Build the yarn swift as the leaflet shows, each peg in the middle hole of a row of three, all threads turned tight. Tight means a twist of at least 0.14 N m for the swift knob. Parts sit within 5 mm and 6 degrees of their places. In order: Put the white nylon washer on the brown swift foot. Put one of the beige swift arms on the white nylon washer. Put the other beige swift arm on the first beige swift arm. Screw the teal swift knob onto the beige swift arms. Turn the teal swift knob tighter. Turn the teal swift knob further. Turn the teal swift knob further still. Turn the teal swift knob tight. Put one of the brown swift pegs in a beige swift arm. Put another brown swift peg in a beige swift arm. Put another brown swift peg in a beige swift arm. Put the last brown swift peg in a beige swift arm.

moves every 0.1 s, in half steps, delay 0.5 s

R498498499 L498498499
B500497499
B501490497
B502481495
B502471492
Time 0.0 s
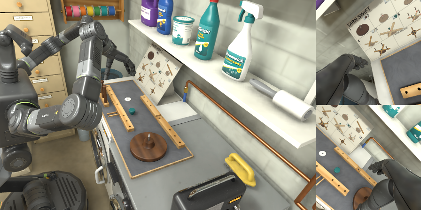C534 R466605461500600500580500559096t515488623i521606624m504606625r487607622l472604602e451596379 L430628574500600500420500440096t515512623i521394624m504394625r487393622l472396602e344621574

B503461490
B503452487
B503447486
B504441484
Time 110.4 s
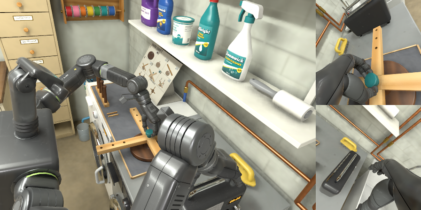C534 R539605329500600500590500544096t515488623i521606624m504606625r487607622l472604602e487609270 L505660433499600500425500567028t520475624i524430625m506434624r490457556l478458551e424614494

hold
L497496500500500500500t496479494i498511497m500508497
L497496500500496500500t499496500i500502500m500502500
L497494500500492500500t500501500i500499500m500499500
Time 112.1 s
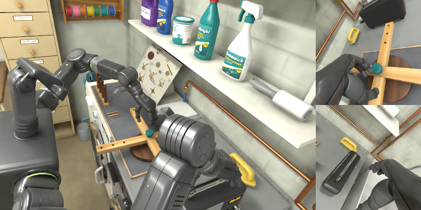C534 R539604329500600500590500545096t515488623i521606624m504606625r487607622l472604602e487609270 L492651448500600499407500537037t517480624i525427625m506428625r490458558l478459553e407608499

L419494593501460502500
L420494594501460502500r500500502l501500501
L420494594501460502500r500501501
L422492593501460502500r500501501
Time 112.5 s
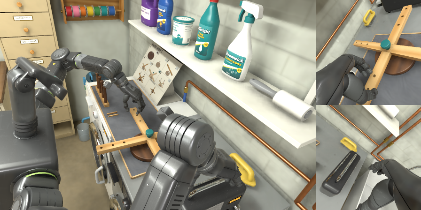C534 R539605329500600500590500544096t515488623i521606624m504606625r487607622l472604602e487609270 L477650467500600499401500510037t515479624i524427625m506427625r490459564l478460558e386612504

L420492594501460502500l500501501
L420492594501460502500
L419494595501460502500
L422498593501460502500
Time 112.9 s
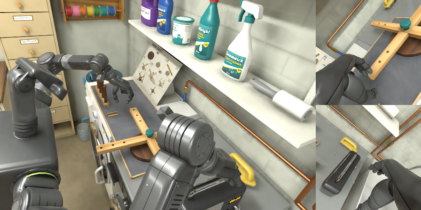C534 R539604329500600500590500544096t515488623i521606624m504606625r487607622l472604602e487609270 L462650485500600499401500483037t515479624i524427625m506427625r490459566l479460559e368621505

L429508583501464502500
L442518570501470502500
L460528546501480502500
L480534523
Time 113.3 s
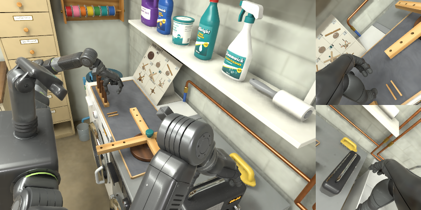C534 R539604329500600500590500544096t515488623i521606624m504606625r487607622l472604602e487609270 L449649501500600500408500460037t515479624i524427625m506427625r490460566l479461560e354631502

L494536508e489522491
L498532501
L500518500
L502506499
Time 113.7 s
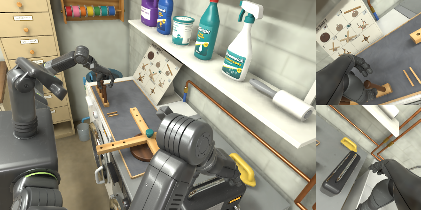C534 R539604329500600500590500544096t515488623i521606624m504606625r487607622l472604602e487609270 L437652515500600500418500442037t515479624i524427625m506427625r490460566l479461560e347639499

hold
hold
hold
hold
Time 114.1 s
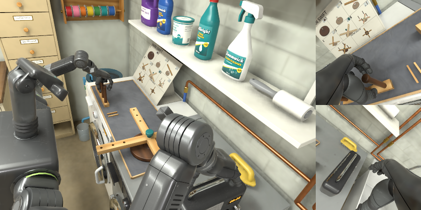C534 R539604329500600500590500544096t515488623i521606624m504606625r487607622l472604602e487609270 L436658516500600500419500442037t515479624i524427625m506427625r490460566l479461560e345642498

hold
L502498499
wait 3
Lt500495501i498502501m498503501
Lt500494500i499505499m499505498
Lt500493500m499505498
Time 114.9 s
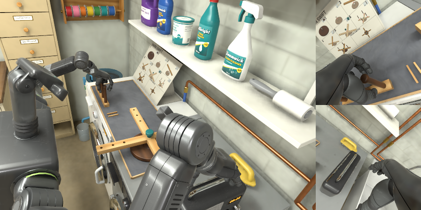C534 R539604329500600500590500544096t515488623i521606624m504606625r487607622l472604602e487609270 L437658516500600500419500442037t515479624i524427625m506427625r490460566l479461560e345642498

Lt500492499i500505499m499505498
Lt501493500i500505499m499505498
Lt501493499i500505498m500505498
Lt501493499i500505498m500505498
Lt501493499i499505498m500505498
Lt501494499i499505498m500505497
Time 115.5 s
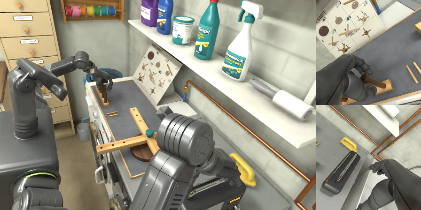C534 R539604329500600500590500544096t515488623i521606624m504606625r487607622l472604602e487609270 L437658516500600500419500442026t515473625i523432624m505432624r490460566l479461560e345642498

Lt500493499i499505498m500505498
Lt500492498i500505498m501505497
Lt499491498
Lt499490497
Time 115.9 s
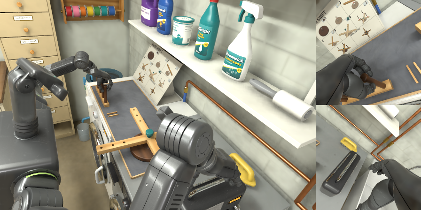C534 R539604329500600500590500544096t515488623i521606624m504606625r487607622l472604602e487609270 L437658516500600500419500442012t516464624i522438623m504438621r490460566l479461560e345642498

L500492500
L502480499m500505497
L505470493
L511468485
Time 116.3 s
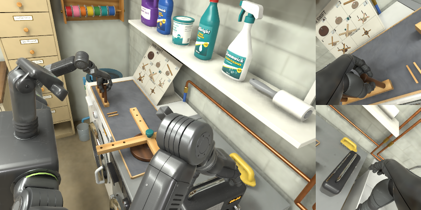C534 R539604329500600500590500544096t515488623i521606624m504606625r487607622l472604602e487609270 L437658516500600500419500442009t517464625i522439622m504440620r490460566l479461560e345642498

L522468467500502500500
L535468448500506500500
L548470431500508500500
L559470416500508500500e553442518
